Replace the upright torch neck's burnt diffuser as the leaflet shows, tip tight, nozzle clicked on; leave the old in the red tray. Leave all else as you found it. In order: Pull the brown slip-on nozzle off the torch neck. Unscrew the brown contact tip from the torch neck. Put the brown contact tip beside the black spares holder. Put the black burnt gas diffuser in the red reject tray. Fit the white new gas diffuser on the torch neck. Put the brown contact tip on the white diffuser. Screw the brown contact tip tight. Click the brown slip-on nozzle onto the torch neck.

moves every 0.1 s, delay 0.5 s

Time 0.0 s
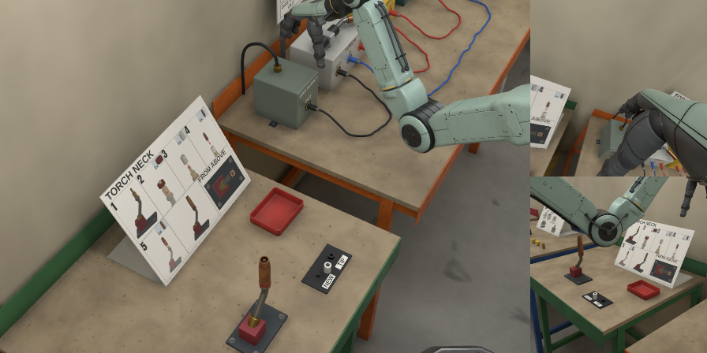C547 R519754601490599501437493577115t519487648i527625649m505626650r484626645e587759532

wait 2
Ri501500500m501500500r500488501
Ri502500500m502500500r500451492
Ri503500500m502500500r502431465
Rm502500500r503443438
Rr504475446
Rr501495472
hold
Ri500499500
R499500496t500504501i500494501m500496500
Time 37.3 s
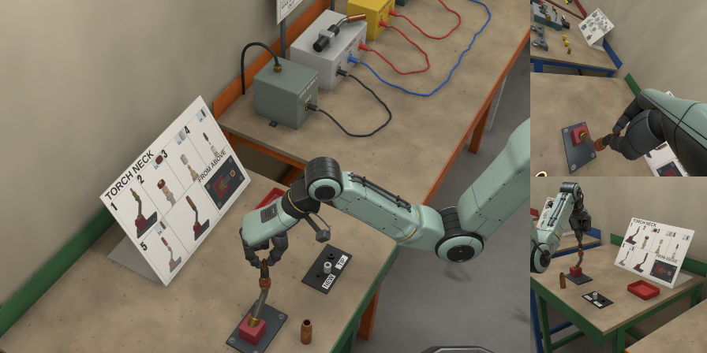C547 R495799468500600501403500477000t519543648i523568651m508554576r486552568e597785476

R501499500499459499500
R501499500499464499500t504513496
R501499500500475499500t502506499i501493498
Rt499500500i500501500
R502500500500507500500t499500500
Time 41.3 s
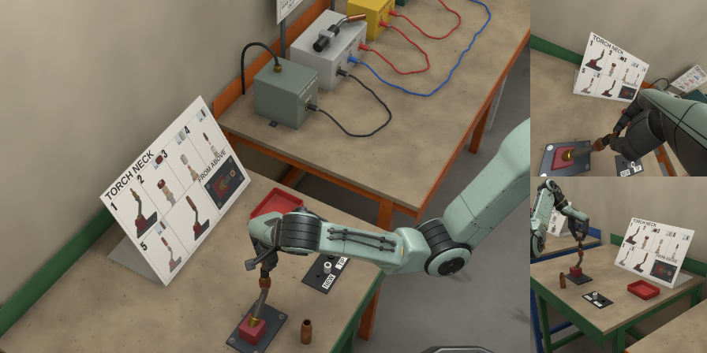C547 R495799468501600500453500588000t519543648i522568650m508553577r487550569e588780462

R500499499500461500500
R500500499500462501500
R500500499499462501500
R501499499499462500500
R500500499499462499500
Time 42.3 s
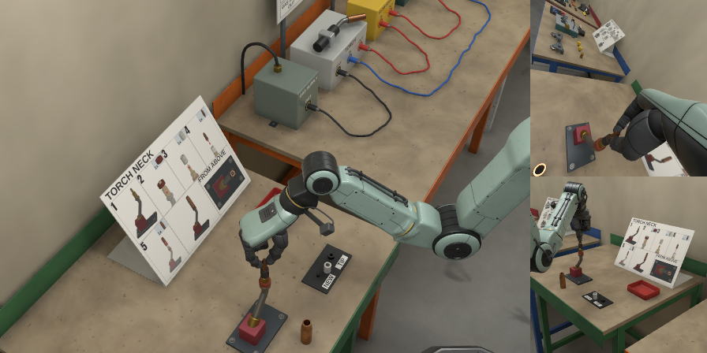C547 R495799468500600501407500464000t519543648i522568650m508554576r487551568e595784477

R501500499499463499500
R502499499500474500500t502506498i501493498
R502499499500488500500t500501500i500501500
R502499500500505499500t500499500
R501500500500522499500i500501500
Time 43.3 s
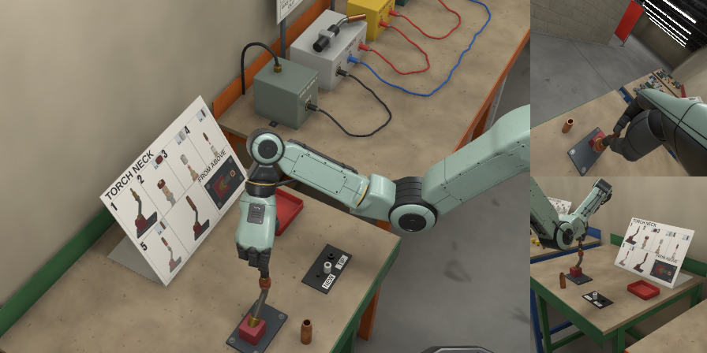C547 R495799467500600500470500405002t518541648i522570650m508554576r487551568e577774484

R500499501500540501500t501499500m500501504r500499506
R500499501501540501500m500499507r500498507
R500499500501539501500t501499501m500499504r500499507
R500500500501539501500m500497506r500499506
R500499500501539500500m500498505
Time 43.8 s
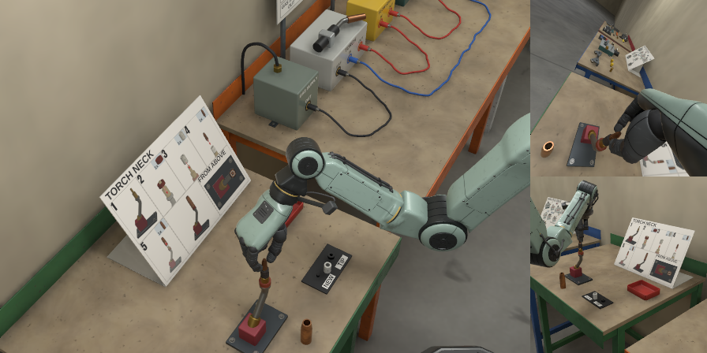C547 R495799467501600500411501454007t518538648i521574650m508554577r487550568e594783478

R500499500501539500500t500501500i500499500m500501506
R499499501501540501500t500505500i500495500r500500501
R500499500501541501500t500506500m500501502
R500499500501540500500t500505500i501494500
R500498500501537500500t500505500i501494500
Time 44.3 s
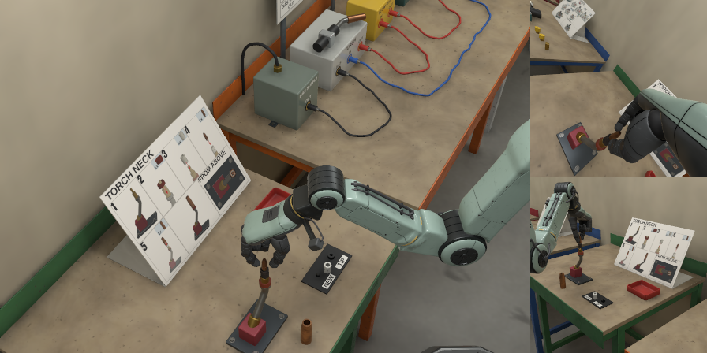C547 R495799468501600499403501526007t519537649i521576650m508551586r487548579e599785471

R500498500501531500500t500501500i500498500
R500499500501517500500t501506498i501493498m500500499r500500499
Rt502512496i502488495m500499496r500500496
Rt503516494i503485494
Rm500500496r500500496
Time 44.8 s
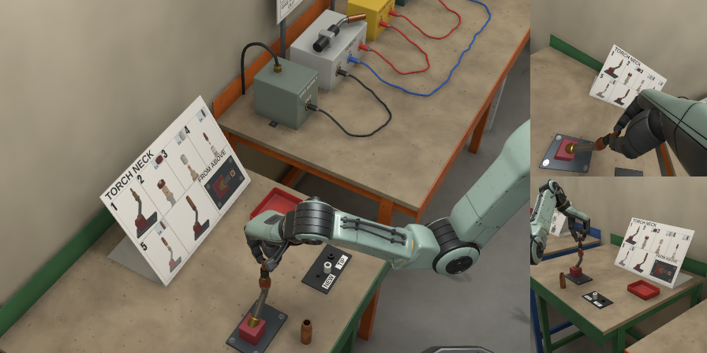C547 R496799468500600499446501584000t519542649i521570651m508552590r487548580e590781463

Rt502516495i502485495m500500496r500500497
R499498500m500500496r500500497
Rm500500496r500501497
R500498501
Rt503516495m500500496r500501497
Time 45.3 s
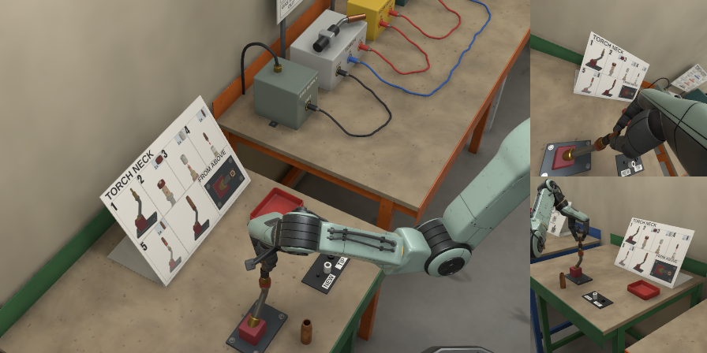C547 R496799468500600500459500591000t519544648i522569650m508552585r487548575e587779461

hold
Rm500501497r500501497
hold
R500498501500490500500
R499498501500477500500t503516495m500501499r500502499
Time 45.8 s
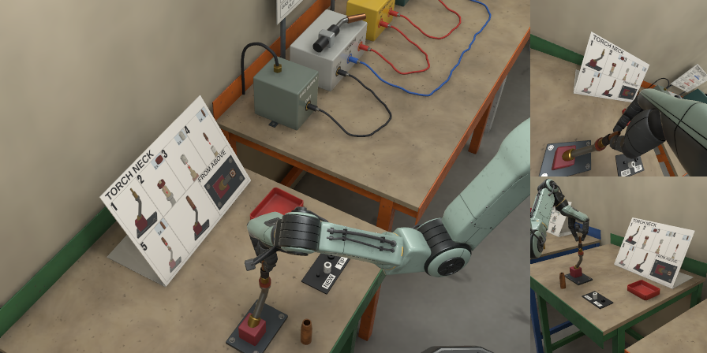C547 R495799468500600500459500591000t519544649i522569650m508552580r487549571e587779461

R499498501500467500500
R500498501500461501500
R500498500499459501500
R499498500499460500500
R499498500500461501500
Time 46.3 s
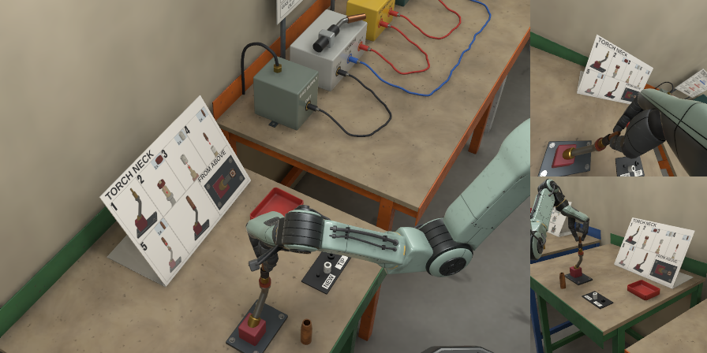C547 R495799468501600500444500583000t519543649i522569650m508553577r487551568e590781463

R500498500499462501500
R500498500499462500500
R500498500499462500500
R500498499499461500500
R500498499499460500500
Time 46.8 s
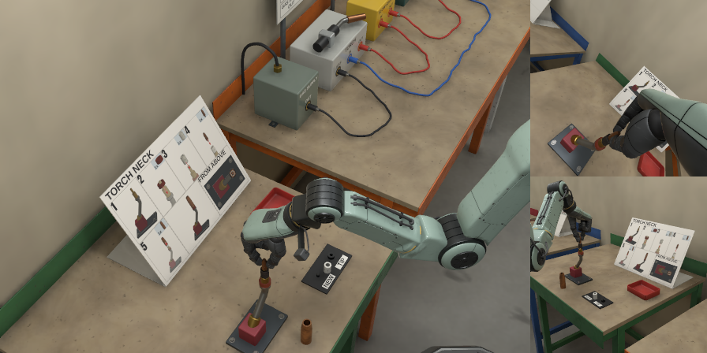C547 R495799468501600501403500523000t519543649i522569650m508554576r487552567e599785471

R500498499499459500500
R500498499499457500500
R500498499499456499500
R501498499500459499500
R501498499500463500500
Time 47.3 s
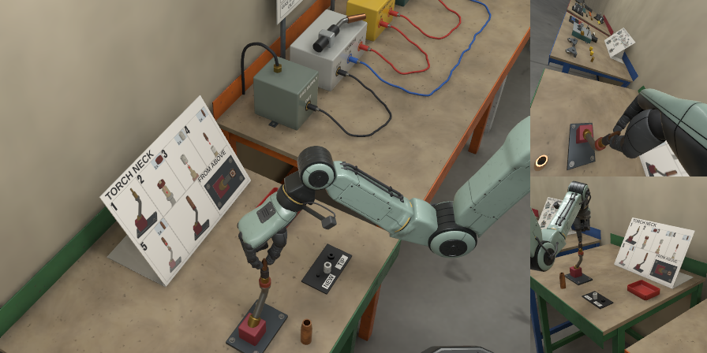C547 R495799468500600501413500451000t519544649i521569650m508554576r487552567e593783478

R501498500499474500500t502508498i501492498
R501498500499488499500t500501500i500501500
R501498500500505499500t500499500
R501499500501521500500
R501500500500533500500t500500499i500501500
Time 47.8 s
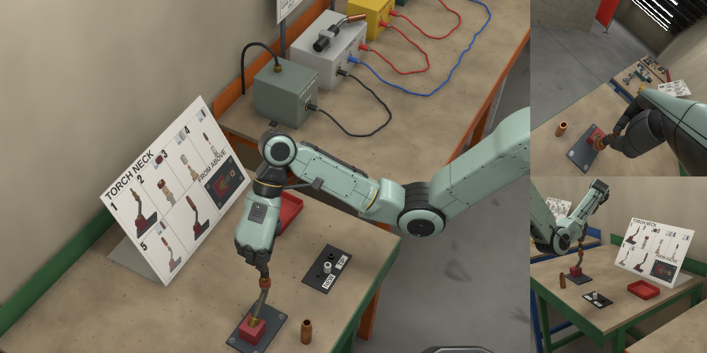C547 R495799468499600501473500404000t519544649i522569650m508554576r487552567e577773484

R501500500500541500500t500499500
R501500501500544500500t500495500i499505500m500500501r500500501
R501500500500543501500t500494500i499505500m500501504r500498505
R500500500501542501500t501496500m500500506r500499506
R500500500501541500500t501499500m500499505r500499506
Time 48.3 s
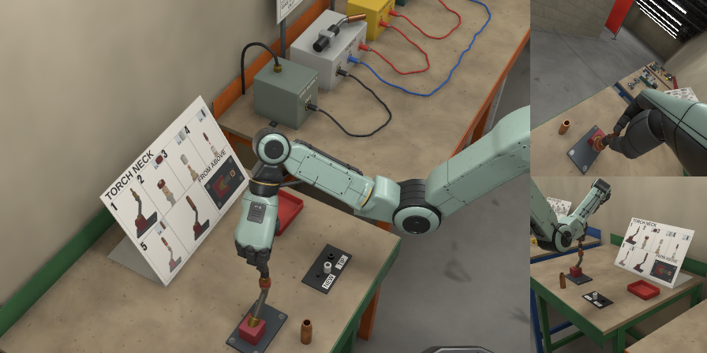C547 R495798468500600500456500410002t519541649i521571651m508554576r487552567e580776484

R500501500501539500500m500496506r500499506
R501501500501539501500m500498506r500498505
R501500501501539501500m500499504r500498504
R500500500501538500500m500500503
R500500500501538500500t500502500i501496500m499501503
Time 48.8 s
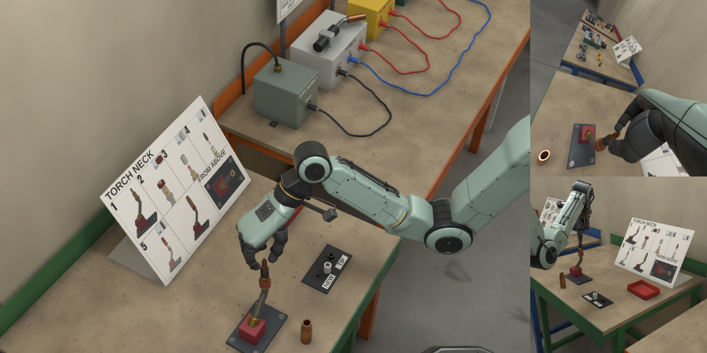C547 R495798468501600500405501469010t519536649i521576651m508554582r487551573e595784477

R500500500501540500500t500506500i501493500r500500501
R500500500501541500500i501493500
R500500500501540499500t500506500i501493500
R500500500501537499500t500501500i501493500
R500500500501529500500t501505499i501494498m500500499
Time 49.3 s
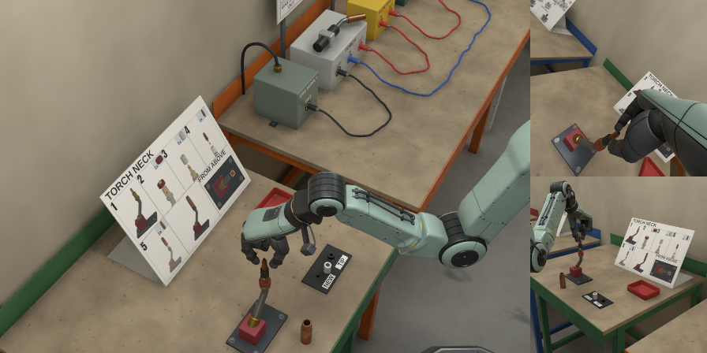C547 R495798468500600499409500541007t519537649i521576651m508551588r487548579e598785469

R500500499501515500500t502511496i501489495m501500497r500500497
Rt503517494i502485493m501500496r500500496
R501499500i503484494m500500496
Rm500500496r500500496
R500499500500495499500m500500496
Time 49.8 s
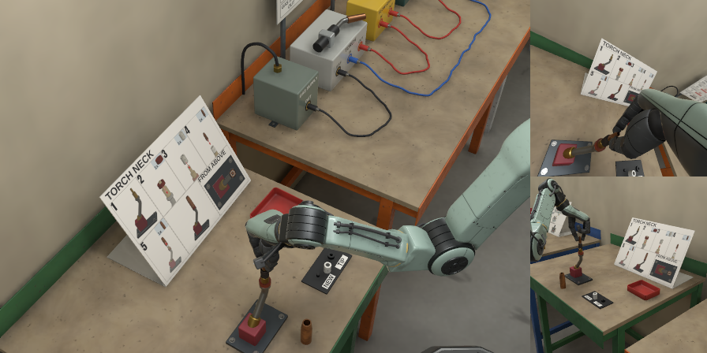C547 R495798468499600500456500590000t518541649i522568652m507552590r487548580e587780462

R500499500500482499500m500500496r500500497
R500499501500470500500i502483494m500500496r500501497
R500499501500463501500
R500499500499460501500t504515495i502484494m500500497r500501497
R500499500499460500500
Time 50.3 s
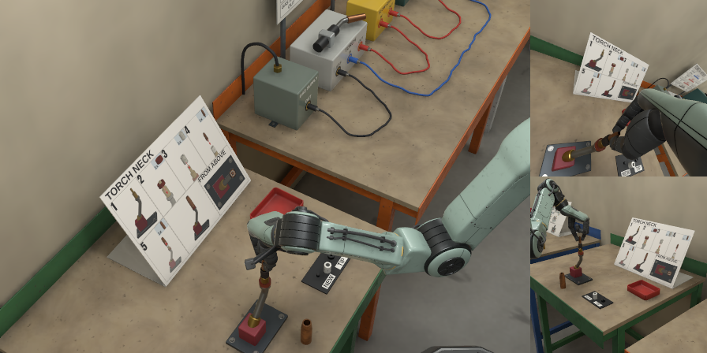C547 R495799468500600500457500590000t518543648i523568651m508552583r487548574e587779462

R500499500500461500500m500501497r500501498
R500499500500461501500
R500499499499461500500r500502498
R500499499499462500500
R500499500499462500500
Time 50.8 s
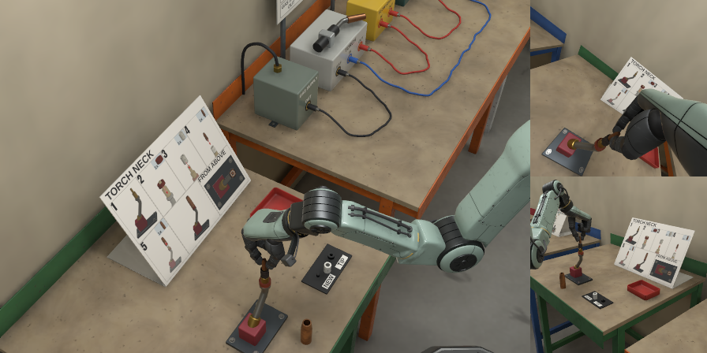C547 R495798468501600500410500543000t519543648i522568651m508552578r487550570e597785469

R501499500499461500500
R501499499499459500500
R501499499499458499500
R501499500499457499500
R501499500500457499500
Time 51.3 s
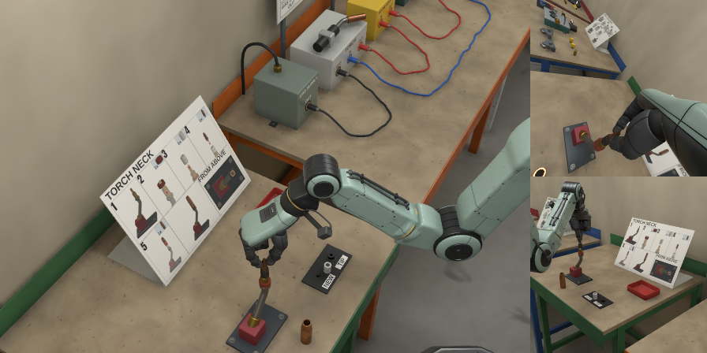C547 R495798468500600501404500471000t520543648i522568651m508553576r487552567e596784476

R501499500500461499500
R501499500500469499500t502510497i502488496
R501499500500483500500t500503499i500497499
R502499500500498500500t500499500i500501500
R502499501500515499500
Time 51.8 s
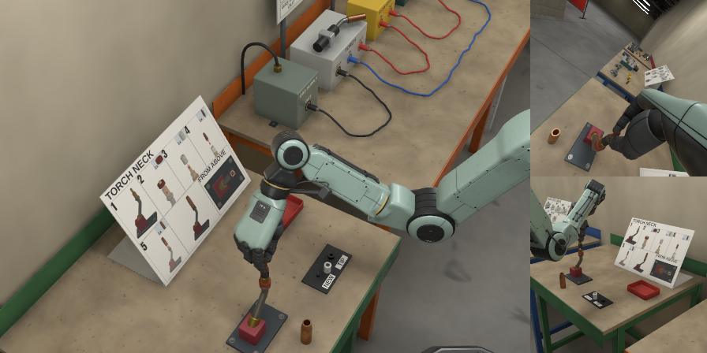C547 R495798468499600501455500411000t520543648i522568651m508553576r487552567e581776483

R501499501500529499500
R500500500500538500500t500499500i500500499
R500500500500543501500t500497500i499502499
R500500500500543501500t501494500i499507499m500498503r500498504
R500500500500542501500m500499509r500497507
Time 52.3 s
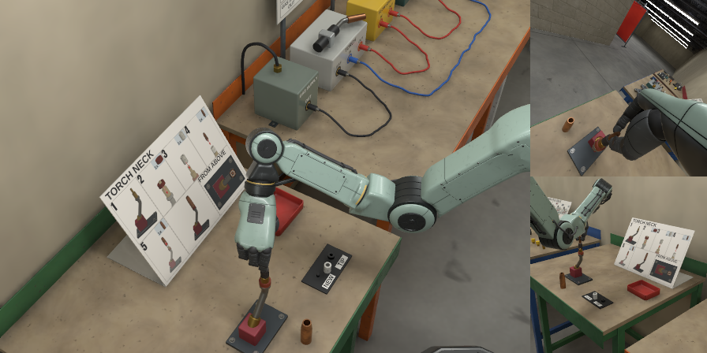C547 R495798468500600500474500404001t519542648i522571651m508553576r487552567e576773484

R500500500501542500500t500498500i499503500m500501507r500498509
R501500501501540500500m500500504r500499507
R501500500501539501500m500500503r500500505
R500500500501539501500m500500503
R500500500501538501500m500500503
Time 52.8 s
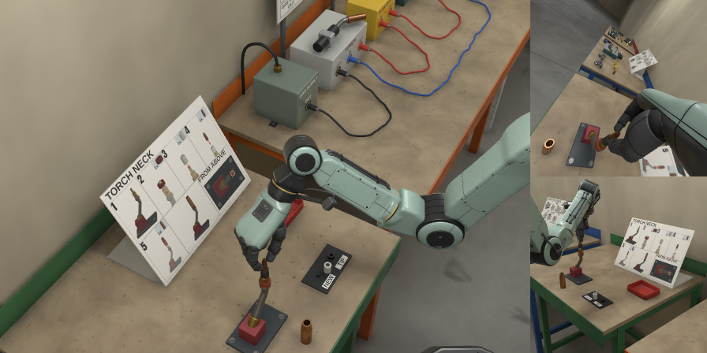C547 R495798468500600500414500449008t520536648i521576650m508552580r487550571e593783479

R500500500501538500500m500500503r500500501
R500500500501539500500t500502500i500497500m500500503
R500499500501541500500t500504500i501495500
R500499499501541500500i501495500
R500499499501538500500t500504500i501495500
